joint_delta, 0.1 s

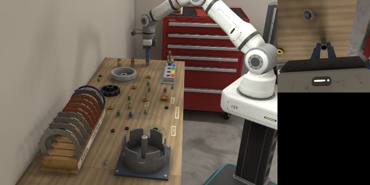R joints 94 50 73 0 57 -36, 8 -661 46, 0 0 -100, -85 -53 0, 21. Torso joints 502. Base. Camera 1360 407 666, -69 -58 -44, -64 76 0

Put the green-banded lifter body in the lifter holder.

R500498499500503500480 B500500500
